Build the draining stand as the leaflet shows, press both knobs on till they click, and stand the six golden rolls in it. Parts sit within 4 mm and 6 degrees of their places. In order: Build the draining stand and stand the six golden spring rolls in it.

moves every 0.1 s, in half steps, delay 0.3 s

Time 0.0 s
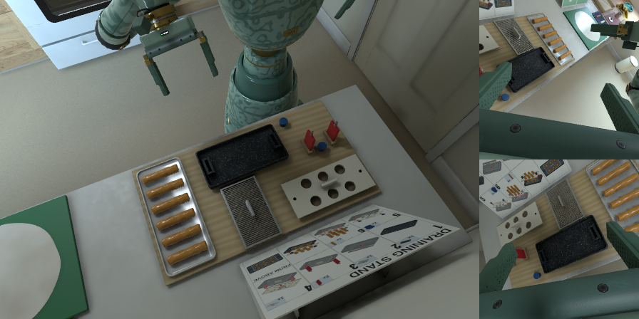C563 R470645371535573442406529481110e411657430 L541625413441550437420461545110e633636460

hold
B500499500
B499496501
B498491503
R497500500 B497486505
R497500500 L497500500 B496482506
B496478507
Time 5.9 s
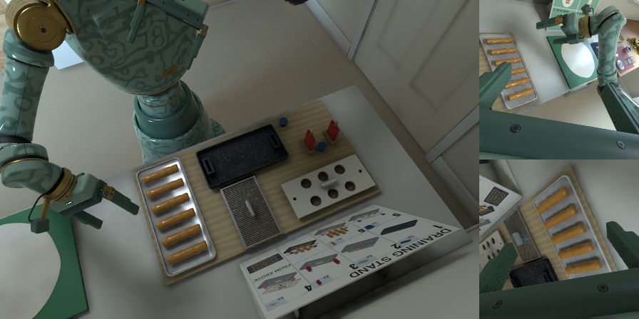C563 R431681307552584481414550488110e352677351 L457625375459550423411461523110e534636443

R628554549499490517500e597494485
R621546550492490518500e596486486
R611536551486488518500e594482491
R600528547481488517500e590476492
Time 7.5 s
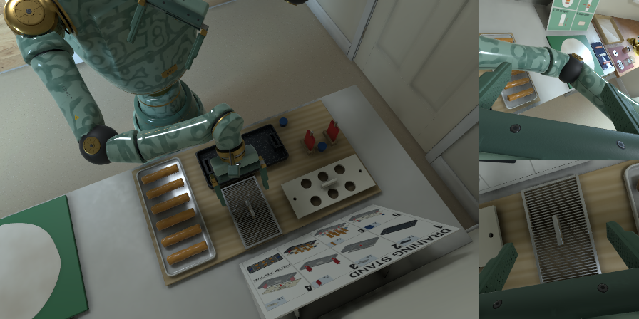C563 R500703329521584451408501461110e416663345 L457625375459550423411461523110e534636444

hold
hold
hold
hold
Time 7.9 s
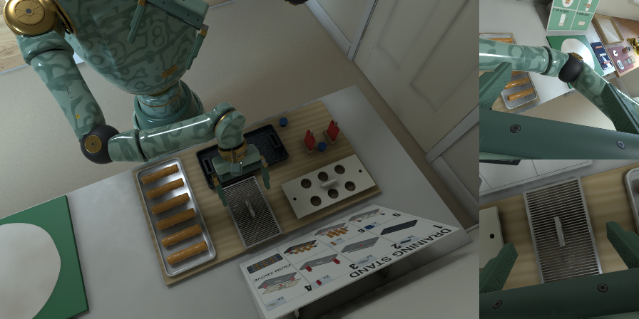C563 R501703329521584450408500461110e417662345 L457625375459550423411461523110e534636444

R497498503
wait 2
R502512496500500500460
R506528492499498499460
R508548488497498500460
R511560485497498500466
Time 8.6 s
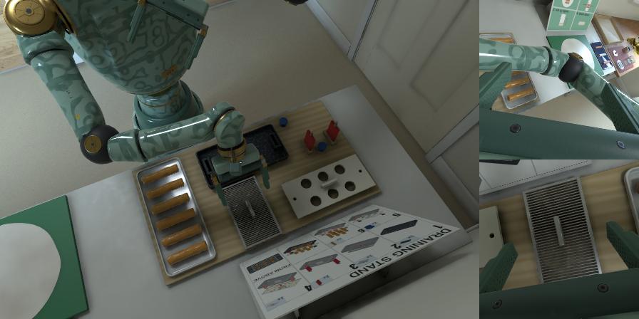C563 R501703329521584450408500461109e417663345 L457625375459550423411461523110e534636444

R511560485
R509548486
R505534490500498500500
R502522493
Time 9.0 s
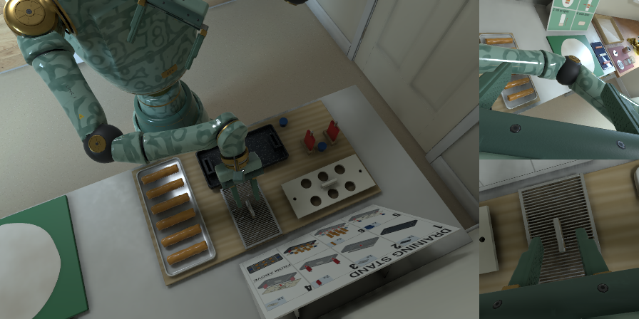C563 R502712326522583449408499460036e417665347 L457625375459550423411461523110e534636444

R500510497
hold
R499500501
R499500501500500500464
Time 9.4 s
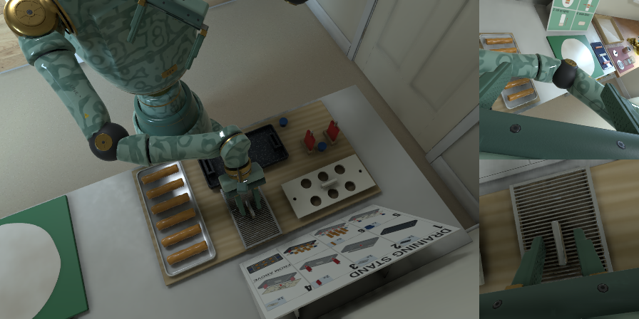C563 R504720324522583449409499459036e419667349 L457625375459550423411461523110e534636444

hold
hold
hold
hold
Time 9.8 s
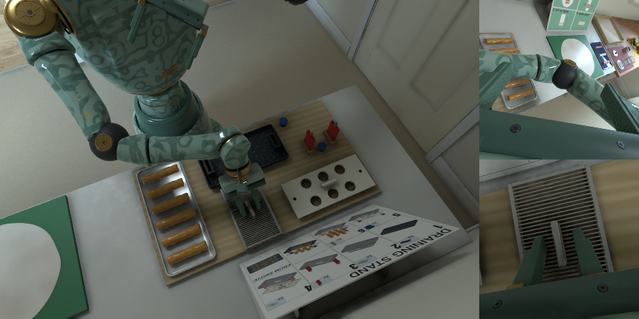C563 R504720324522583449409499459007e419667349 L457625375459550423411461523110e534636444

hold
R500484500
R500466500
R500448503499498499500
R498440507500494500500
R499446517500478500500
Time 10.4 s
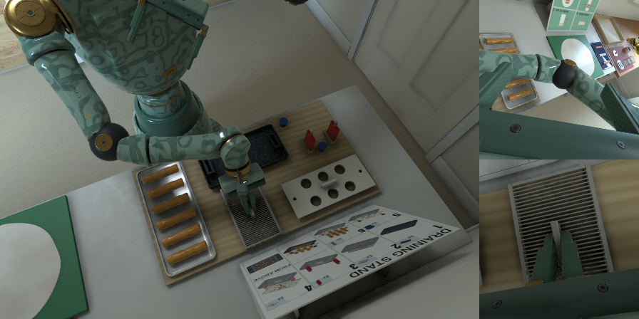C563 R504720324522583449409499459008e419667349 L457625375459550423411461523110e534636444

R500460530500460500500
R498474540500452500500
R498480548500450500500
R496486552500450500500
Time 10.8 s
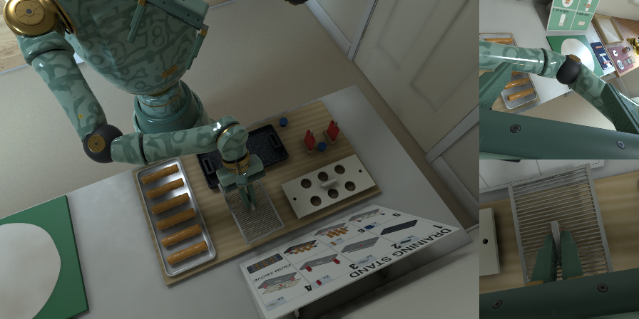C563 R504708326528583452414499449008e414663344 L457625375459550423411461523110e534636444

R496490555500450500500
R496494555501450501500
R496496555501450501500
R493498555500450500500
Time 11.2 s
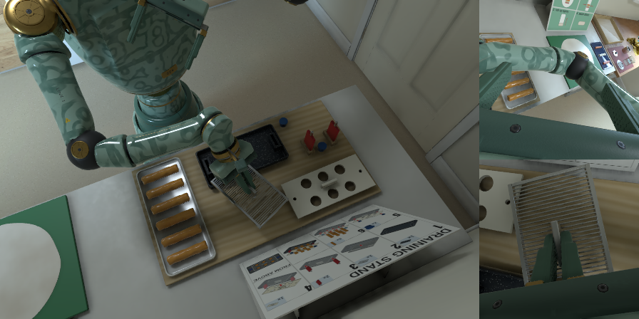C563 R503705335541583463434499425008e409663341 L457625375459550423411461523110e534636444

R493498555500448500500
R493500555500448500500
R493502555501450501500
R492506556501450501500
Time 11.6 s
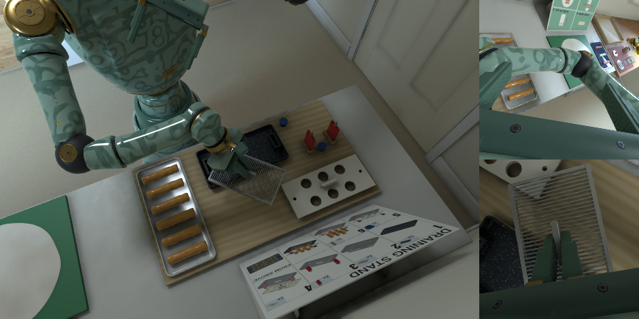C563 R502704346551584480465498406008e403663339 L457625375459550423411461523110e534636444

R490506555501450499500
R490514552501450499500
R491518546500452500500
R494520535500462500500
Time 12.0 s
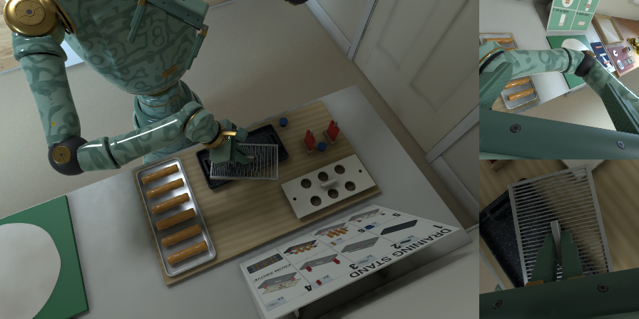C563 R500705358554584500502498400008e400662338 L457625375459550423411461523110e534636444

R496518522500472500500
R497510511
R497502503500496500500
R499498501
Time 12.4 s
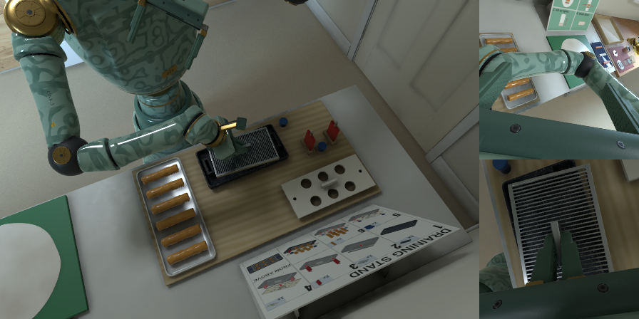C563 R498709367551584517535499406008e399664339 L457625375459550423411461523110e534636444

hold
hold
R499510501
R499522501
R500532503501500499500
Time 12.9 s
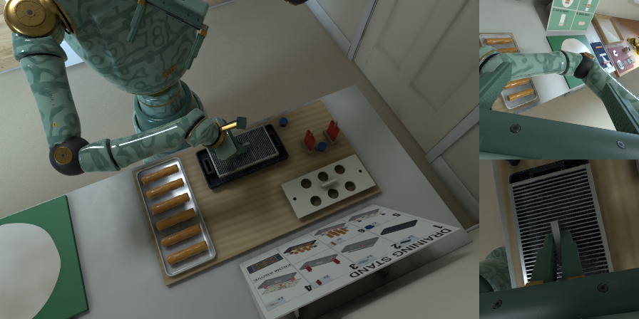C563 R498710369550584521540499409008e400664339 L457625375459550423411461523110e534636444

R500532503
R499528501
R499518501500500500500
R497510500
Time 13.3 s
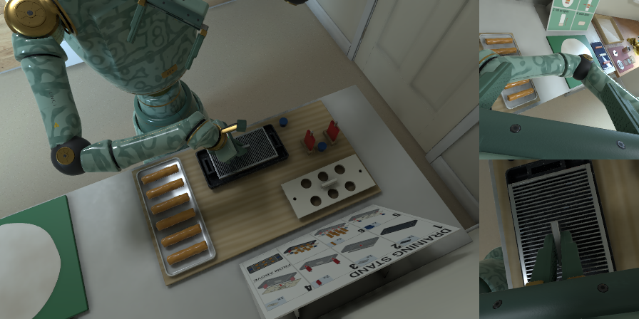C563 R498714369550584521541499409008e399667340 L457625375459550423411461523110e534636444

hold
hold
R500498500
hold
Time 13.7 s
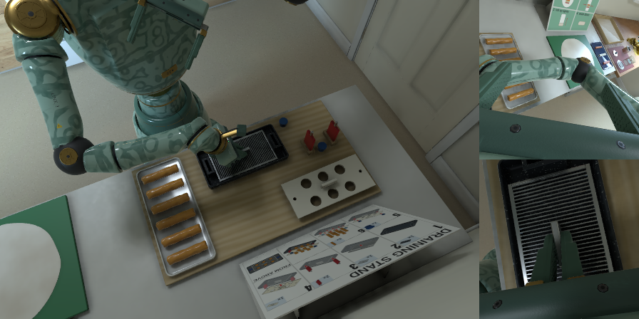C563 R498719369550584522541499409008e399669341 L457625375459550423411461523110e534636444

hold
R500498500500500500515
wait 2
R499500501
hold
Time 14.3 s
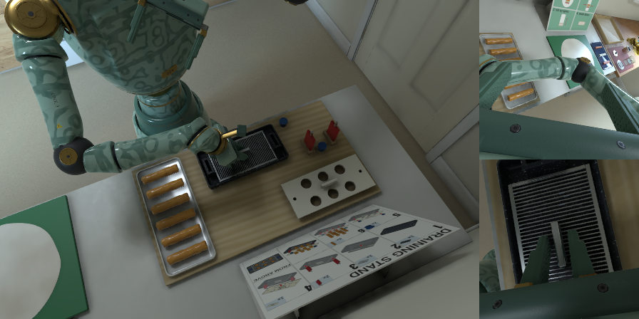C563 R498719369550584521541499409023e399669341 L457625375459550423411461523110e534636444

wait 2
R496484498 L511508501501498499500
R492468497 L527522503503494497500
R485458495504506502500 L551540505505490493500
R479458495511512503500 L570556506506488492488
R469466490519524509500 L583564506508486490500
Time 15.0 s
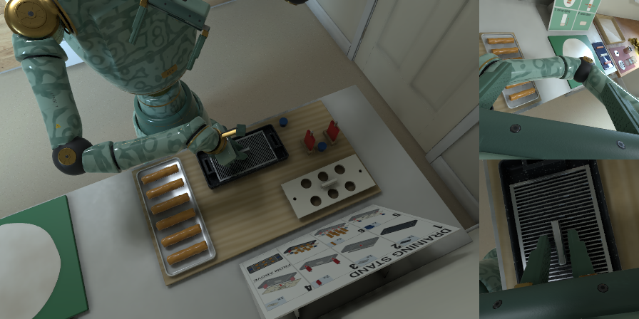C563 R497717369550584521541499409023e399668341 L458626375460550423410462522110e534636444

R462476491526534511500 L588570504508484490460
R459482491531538513500 L588570504509484489460
R457488491531538513500 L586572506509484489468
R455490489529538514500 L589570506509482489500
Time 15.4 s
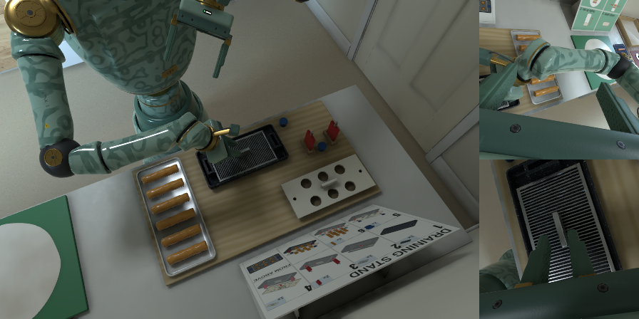C563 R492710367549584523528510405023e395664338 L473638376470556423407466512083e539642454

R455490489529538514500 L589570506509482489500e504536553
R458490489531538513500 L588570504509484489500
R457492491531538513507 L586572506508484488500
R455494489529538514500 L586572506508482488500
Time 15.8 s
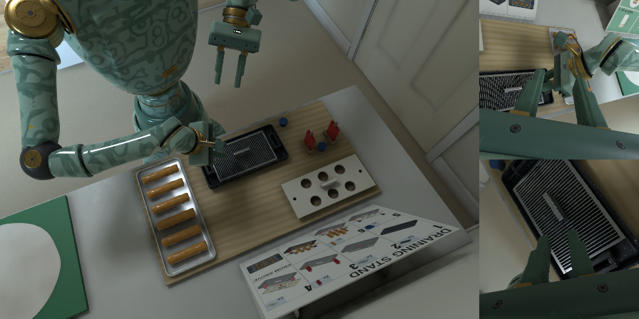C563 R483707364548583527498532405023e386662335 L492653377484562423404473498036e542649467

R457492488529538514506 L586572506508482490500
R458492489529538511500 L586572506508484490500
R458494489529538511500 L586572506509484489500
R455494489531538513500 L585572504509484489500
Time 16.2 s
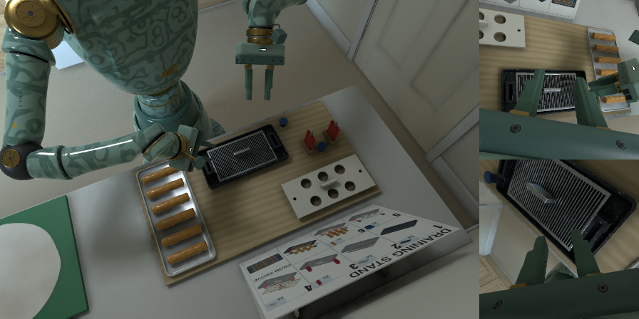C563 R474705362549581531469550419036e376659334 L510669378498567426403481486036e542656477

R457494488531538513500 L582574504509482489500
R458496489529538514500 L582574504506482489500
R458496489529538514503 L578572502506484489500
R457494488529538511500 L565564500508486490500
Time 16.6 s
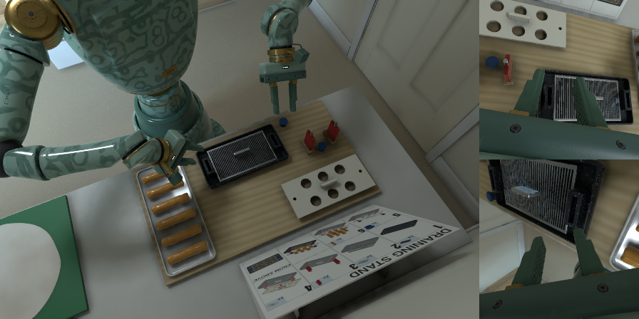C563 R464704359551578535441562448036e363656335 L531686379513572432404491472036e541661484

R455496489529538511500 L550554498506488492500
R455496489529538514500 L530536497503492494500
R457496488529538514500 L516522497
R457496488529538511500 L506510497501498499500
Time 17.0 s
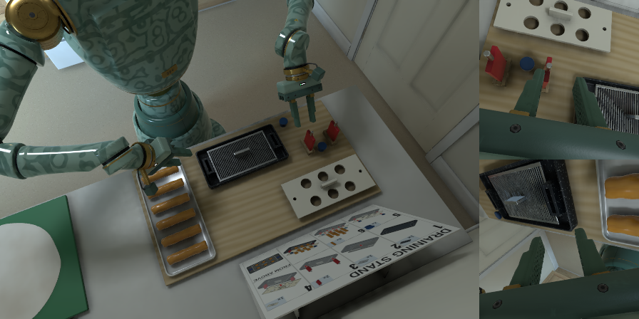C563 R456703357554576536426563476039e355653336 L544699379523574437407498463036e540664485

R457498488529538511500
R457498488531538513500 L497498500
R457498488531538513500
R457500488528538513500
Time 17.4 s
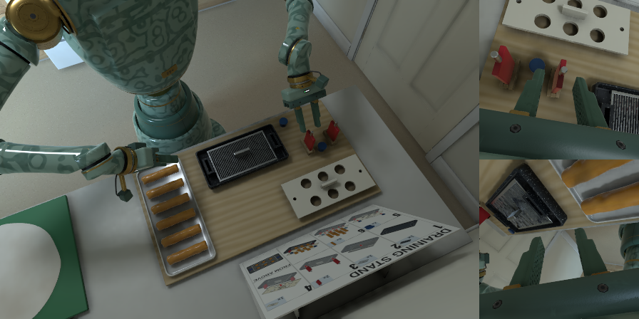C563 R446703354558573537419556517039e343646340 L547703379526575439408500461036e539666484

R457500488528538513500
R457500488531538513500
R457502488531538513500
R458504487528538513500
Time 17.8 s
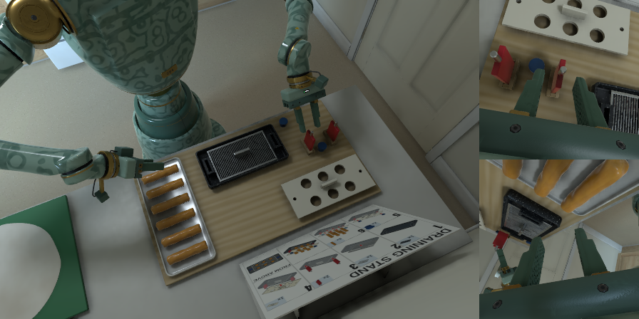C563 R438703351561571535422543546039e337641343 L547703379526575439408500461036e539666484

R457504488528538513500
R460506488529538511500
R461512490529538511500
R472516493524532511500
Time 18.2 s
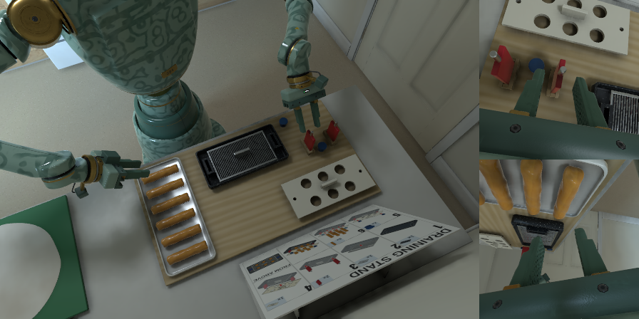C563 R429703349564570533437523574039e330635347 L547703379526575439408500461036e539666484

R483518496518524508500
R493512498510512505500
hold
hold
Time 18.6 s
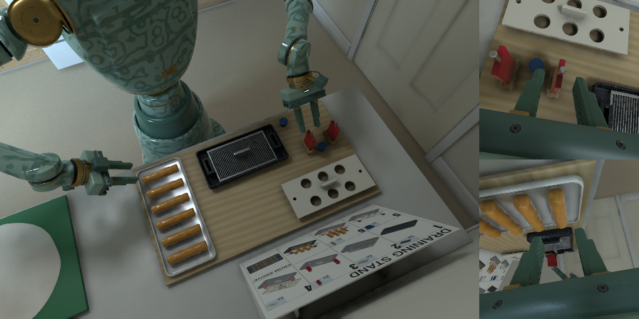C563 R422706347566569530456503590039e326630350 L547703379526575439408500461036e539666484

hold
L502510496
L502522490499500499500
L502532487
L504534486
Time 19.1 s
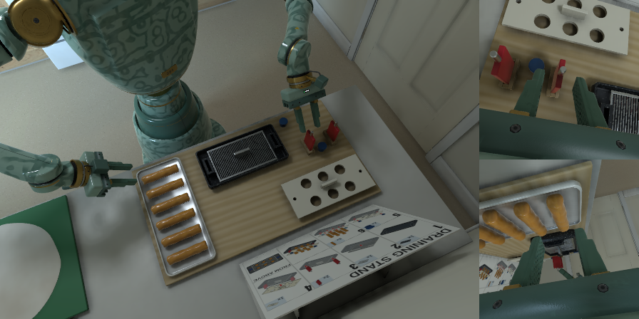C563 R421707347566569530459500591039e326630350 L547703379526574439408500461036e539666483

L503528489
L502518493
L503508497
hold
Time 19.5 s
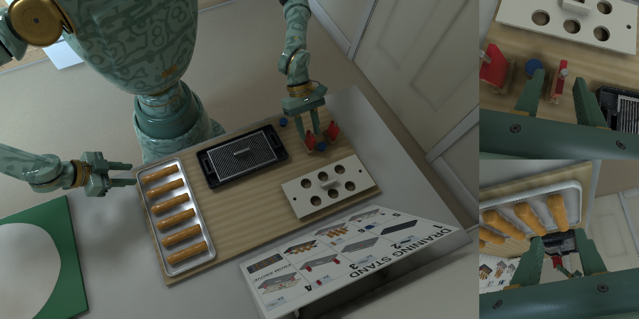C563 R421707347566569530459500591039e326630350 L548710376527574438408501461036e537668481

L500500500
L499500501500500500464
hold
hold
hold
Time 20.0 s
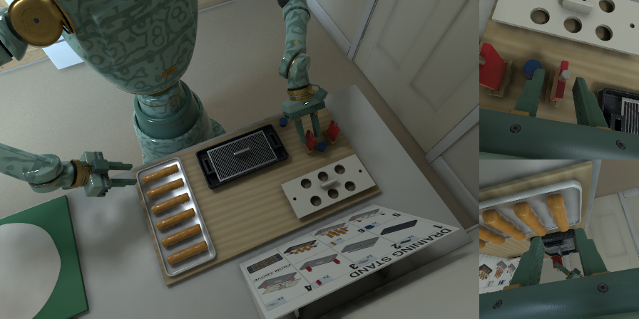C563 R421707347566569530459500591039e326630350 L548712375527574438408501461036e536670480

hold
hold
L500482500
L500466500
L494450500
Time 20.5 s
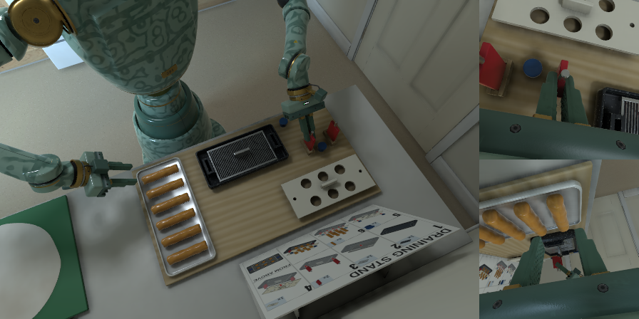C563 R421707347566569530459500591039e326630350 L548712375527574438408501461007e536670480

L485446498
L458452489e500498482
L430462482
L408474478
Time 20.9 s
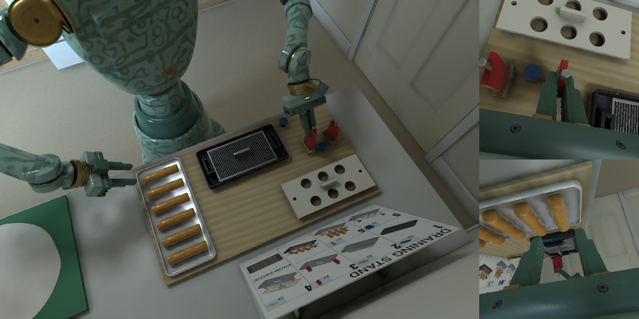C563 R421707347566569530459500591039e326630350 L547704375527574438408501461007e537667480

L398478474
L391482472
L391486472
L389488473
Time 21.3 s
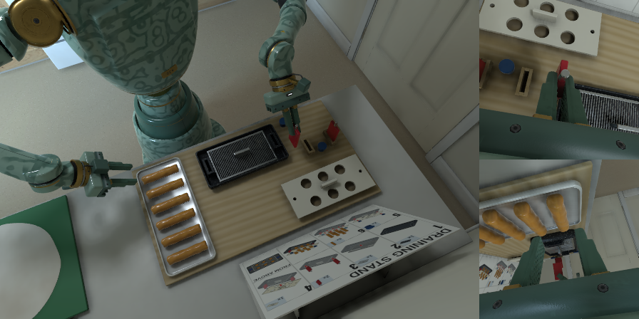C563 R421707347566569530459500591039e326630350 L532697371527574438408501461007e536668475

L391490475e451524431
L391492475
L391498475
R500498500 L392500473
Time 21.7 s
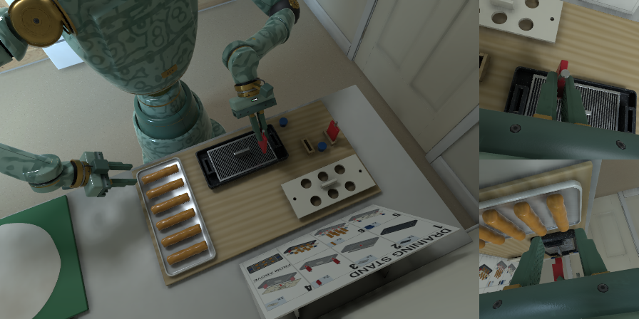C563 R421707347566569530459500591039e326630350 L509695365527574438408500461007e530671461

L395504474
L408508478
L426512484
L454516491
